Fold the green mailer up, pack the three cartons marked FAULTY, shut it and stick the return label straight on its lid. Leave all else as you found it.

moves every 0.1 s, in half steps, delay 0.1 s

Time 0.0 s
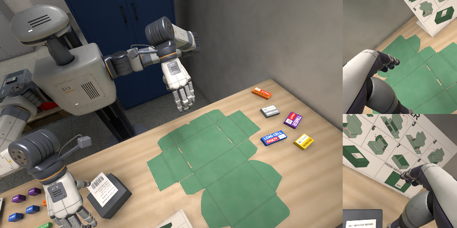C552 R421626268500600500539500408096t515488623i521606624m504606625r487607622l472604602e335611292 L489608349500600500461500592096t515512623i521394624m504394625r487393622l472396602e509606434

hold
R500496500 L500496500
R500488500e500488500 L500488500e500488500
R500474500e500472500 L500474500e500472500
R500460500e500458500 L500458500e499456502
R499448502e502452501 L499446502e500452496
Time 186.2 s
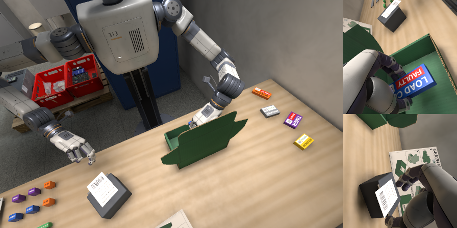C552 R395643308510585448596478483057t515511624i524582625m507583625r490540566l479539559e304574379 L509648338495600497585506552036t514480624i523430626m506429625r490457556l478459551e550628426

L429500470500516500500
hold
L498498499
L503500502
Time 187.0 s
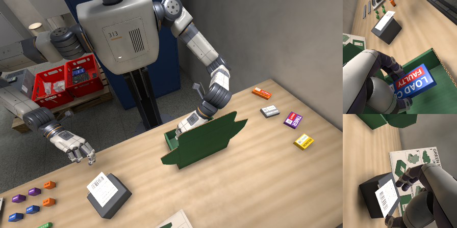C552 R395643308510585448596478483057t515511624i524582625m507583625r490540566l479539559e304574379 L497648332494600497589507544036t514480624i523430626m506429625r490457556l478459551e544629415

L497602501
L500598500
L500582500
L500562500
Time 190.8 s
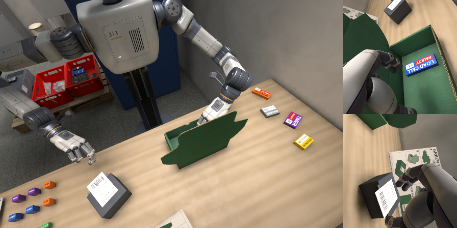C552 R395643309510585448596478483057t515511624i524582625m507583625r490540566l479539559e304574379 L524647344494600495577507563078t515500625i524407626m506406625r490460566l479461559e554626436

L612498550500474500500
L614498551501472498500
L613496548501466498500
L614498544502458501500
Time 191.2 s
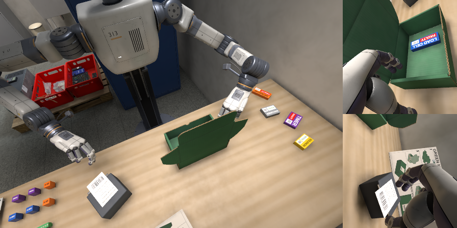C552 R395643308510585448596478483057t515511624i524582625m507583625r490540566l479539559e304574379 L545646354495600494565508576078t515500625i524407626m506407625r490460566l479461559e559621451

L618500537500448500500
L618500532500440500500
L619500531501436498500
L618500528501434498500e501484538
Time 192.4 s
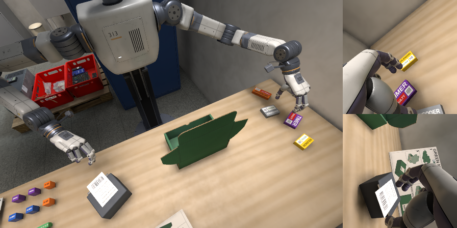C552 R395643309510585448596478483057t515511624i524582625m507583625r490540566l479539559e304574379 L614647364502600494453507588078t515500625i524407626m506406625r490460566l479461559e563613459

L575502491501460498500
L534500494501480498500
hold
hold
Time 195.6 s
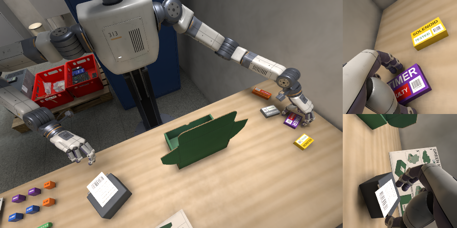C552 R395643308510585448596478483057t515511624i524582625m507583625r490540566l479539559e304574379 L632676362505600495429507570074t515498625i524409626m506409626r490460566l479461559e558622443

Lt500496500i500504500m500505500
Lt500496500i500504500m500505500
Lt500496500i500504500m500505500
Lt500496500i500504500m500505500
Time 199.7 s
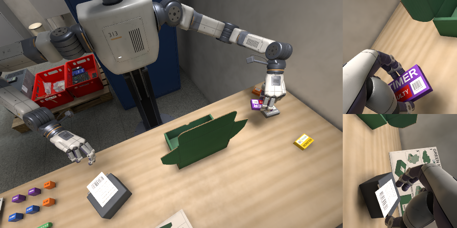C552 R395643309510585448596478483057t515511624i524582625m507583625r490540566l479539559e304574379 L583646365499600493525507597049t516488625i523423625m506424625r490458556l478458551e562613465

L378500467501576503500
L378502463501566503500
L380504459499556502500
L383504454500542500500
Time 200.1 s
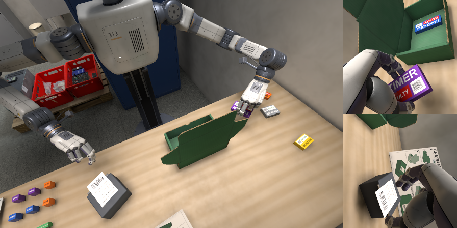C552 R395643308510585448596478483057t515511624i524582625m507583625r490540566l479539559e304574379 L559646359495600495567507574049t516488625i523423625m506424625r490458556l478458551e562617454

L386506449500530500500
L388506446500524500500t499487498r500499499
L388508446499522502500
L388506446499522502500
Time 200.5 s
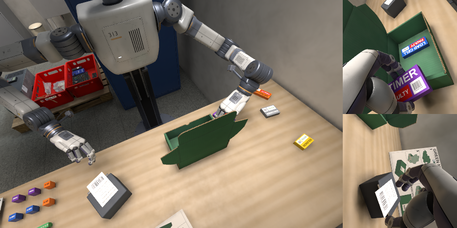C552 R395643308510585448596478483057t515511624i524582625m507583625r490540566l479539559e304574379 L537647350495600496582506556049t515488625i523423625m506424625r490458556l478458551e558623440

L392506450500520500500
L429504467500514500500
L469502486t501488499
L498500499
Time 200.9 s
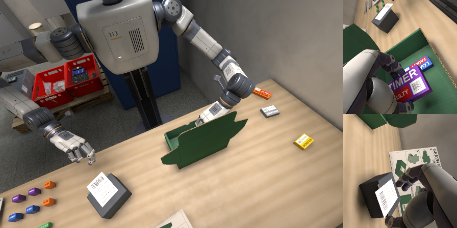C552 R395643308510585448596478483057t515511624i524582625m507583625r490540566l479539559e304574379 L518648341494600497589506545049t514488624i523424625m506424625r490457556l478458551e552627426

hold
hold
L497536498
L493574496
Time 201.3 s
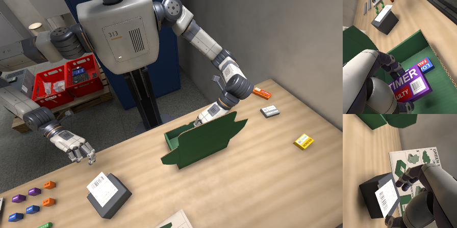C552 R395643309510585448596478483057t515511624i524582625m507583625r490540566l479539559e304574379 L517648341494600497589507544049t515488624i523424625m506424625r490457556l478458551e551627426

L494600499
L498596499
L502584501
L500566500
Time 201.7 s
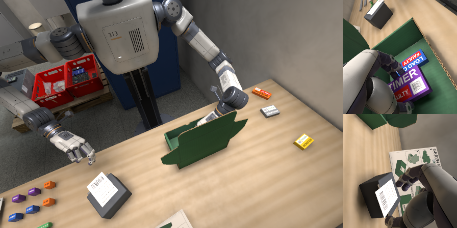C552 R395643308510585448596478483057t515511624i524582625m507583625r490540566l479539559e304574379 L516664340494600497589507544049t515488624i523424625m506424625r490457556l478458551e548632429

L500546500
L500532500
L500518500
hold
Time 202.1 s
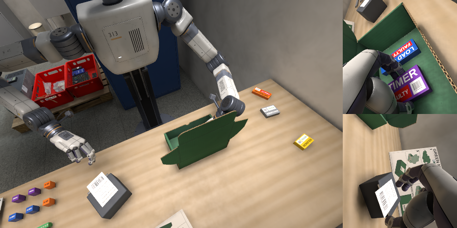C552 R395643308510585448596478483057t515511624i524582625m507583625r490540566l479539559e304574379 L517674340494600497589507544049t515488624i523424625m506424625r490457556l478458551e545634430

L500500500
Lt502487499m500507498
hold
Lt501494500i500502500m500504499
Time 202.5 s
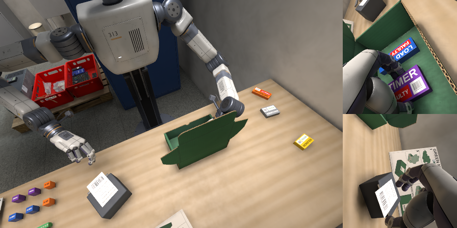C552 R395643308510585448596478483057t515511624i524582625m507583625r490540566l479539559e304574379 L516675340494600497589507544049t515488624i523424625m506424625r490457556l478458551e545635430

Lt499500500i500501500m500500501
Lt499502500i500498500m500497500
Lt499504500i500496500m500495500
Lt500508500i500488500m500488500r500501502l500501501
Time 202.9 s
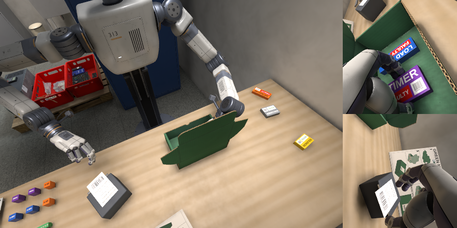C552 R395643308510585448596478483057t515511624i524582625m507583625r490540566l479539559e304574379 L517675340494600497589507544053t515490624i524422625m506422626r490457556l478458551e545635430

Lt500507500i500490500m500490500r500502506l501503503
Lt500502500r500501504l500501504
Lr500503504l500501503
Lr500501505l500499504
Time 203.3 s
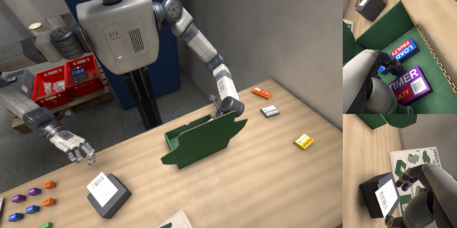C552 R395643308510585448596478483057t515511624i524582625m507583625r490540566l479539559e304574379 L517675340494600497589507544070t515496624i524412625m506412626r490459560l478460554e545635430

Ll501501504
L500490500l501501504
L500474500r500500502
L500448500
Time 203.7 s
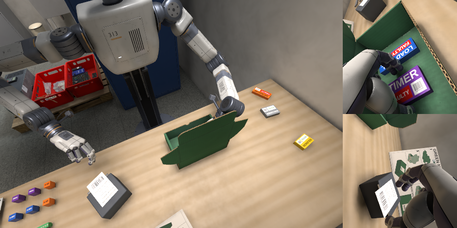C552 R395643308510585448596478483057t515511624i524582625m507583625r490540566l479539559e304574379 L517674340494600497589507544069t515495624i524412625m506411626r490460565l479461559e545634430

L500424500r500500501
L500402500
L500388500
L509400508500486500500
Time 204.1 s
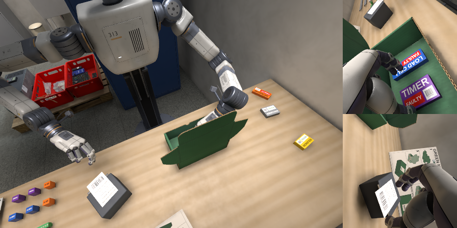C552 R395643309510585448596478483057t515511624i524582625m507583625r490540566l479539559e304574379 L516659340494600497589507544069t515495624i524412625m506411626r490460566l479461559e548631429

L526436522500464500500
L543472537502442501500
L553492545502430501500
L553498545499426502500
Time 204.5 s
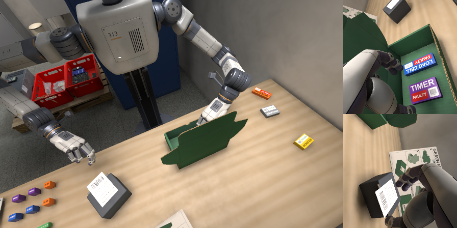C552 R395643308510585448596478483057t515511624i524582625m507583625r490540566l479539559e304574379 L522648345495600496575507566069t515495624i524412625m506411626r490460566l479461559e553627434

L554500546500424500500
L553500545500424500500e501494593
L553498545500424500500e493498582
L551500547500426500500e487502574
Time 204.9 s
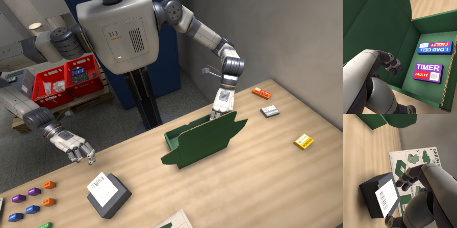C552 R395643309510585448596478483057t515511624i524582625m507583625r490540566l479539559e304574379 L532647353497600494534507594069t515495624i524412625m506411626r490460566l479461559e556626453

L554500546500426500500
L554500546500424500500
L554498546500424500500
L553498545501424498500
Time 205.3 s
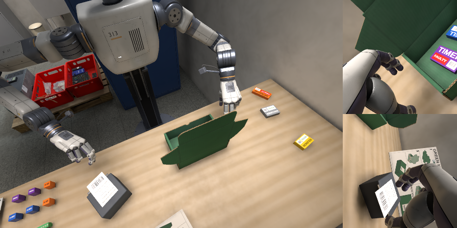C552 R395643309510585448596478483057t515511624i524582625m507583625r490540566l479539559e304574379 L543647362501600492485508599069t515495624i524412625m506411626r490460566l479461559e553626466

L553500545503424499500
L559502546502424501500
L568502550502424501500
L578502553501424498500
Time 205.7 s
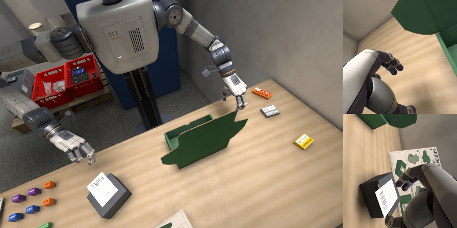C552 R395643308510585448596478483057t515511624i524582625m507583625r490540566l479539559e304574379 L554647371504600494440507580069t515495624i524412625m506411626r490460566l479461559e548631471

L582502558503424499500
L582504558502424501500
L583502556502424501500
L583502556502424501500
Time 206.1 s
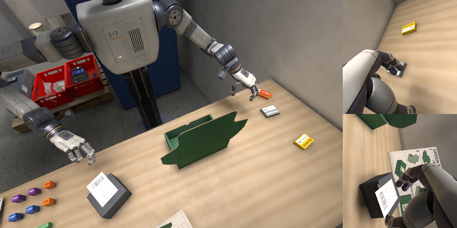C552 R395643309510585448596478483057t515511624i524582625m507583625r490540566l479539559e304574379 L569647382506600496409507541069t515495624i524412625m506411626r490460566l479461559e544634471

L585502557503424499500
L583504556502424501500
L584504554502424501500
L574504548502432501500e515498467
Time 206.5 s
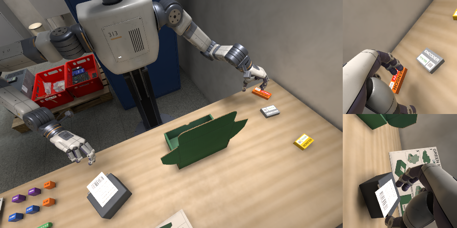C552 R395643309510585448596478483057t515511624i524582625m507583625r490540566l479539559e304574379 L586647393507600500401507492069t515495624i524412625m506411626r490460566l479461559e543637466

L553502531502452501500e532476489
L537500520500468500500e573418529
L530500520502474501500e587388545
L530500524503472499500e575394535
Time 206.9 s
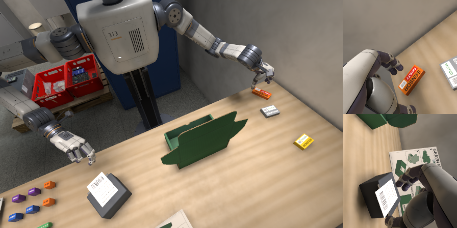C552 R395643308510585448596478483057t515511624i524582625m507583625r490540566l479539559e304574379 L596647399507600502408507462069t515495624i524412625m506411626r490460566l479461559e549631464

L531502525502470501500e551420516
L547502530499456502500e547418502
L563500542499442502500e547412495
L555498537500452500500e535432493
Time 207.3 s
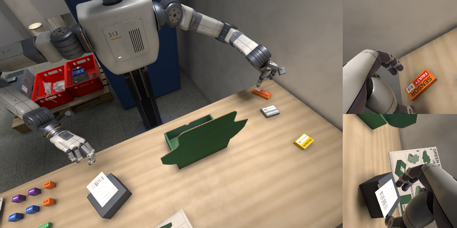C552 R395643308510585448596478483057t515511624i524582625m507583625r490540566l479539559e304574379 L603648405505600504419507441069t515495624i524412625m506411626r490460566l479461559e561613469

L527498521500476500500
hold
hold
hold
